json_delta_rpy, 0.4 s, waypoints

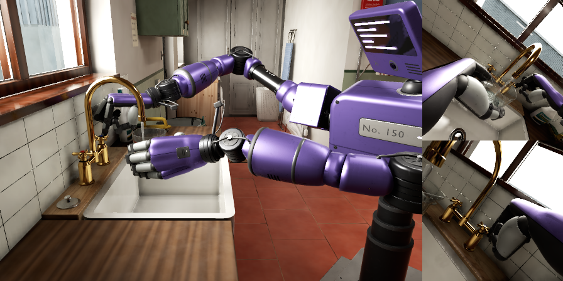R 787 -901 1020, 55 -18 -81, 77 -26 58, 0, tips 37 77 140, 30 82 217, 10 76 130, -17 70 116, -39 68 104. L 745 -634 1019, -18 -94 -30, -98 19 0, 105, tips 25 -17 218, 36 -147 219, 7 -147 219, -21 -143 212, -48 -156 191. Camera 1335 261 1383, -67 -67 -31, -71 71 0

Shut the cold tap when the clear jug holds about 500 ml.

{"right": {"position": {"x": -1.0, "y": 0.0, "z": -0.7}, "rotation": {"roll": -0.2, "pitch": 0.1, "yaw": 0.7}, "thumb": {"thumb_x": 0.0, "thumb_y": 0.1, "thumb_z": -0.2}, "index": {"index_x": -0.5, "index_y": 2.0, "index_z": 1.0}, "middle": {"middle_x": 0.0, "middle_y": 0.0, "middle_z": -0.1}, "ring": {"ring_x": 0.3, "ring_y": -0.1, "ring_z": 1.6}, "little": {"little_x": 0.1, "little_y": 0.0, "little_z": -0.1}}, "left": {"position": {"x": -0.4, "y": 0.8, "z": 1.9}, "rotation": {"roll": 0.0, "pitch": -0.1, "yaw": 0.3}, "grip": 0.53, "thumb": {"thumb_x": 2.5, "thumb_y": -23.9, "thumb_z": -1.2}, "index": {"index_x": -0.2, "index_y": 13.6, "index_z": -0.8}, "middle": {"middle_x": 0.2, "middle_y": 6.8, "middle_z": -1.1}, "ring": {"ring_x": 0.5, "ring_y": 3.1, "ring_z": -0.4}, "little": {"little_x": 0.1, "little_y": -0.1, "little_z": 0.3}}}
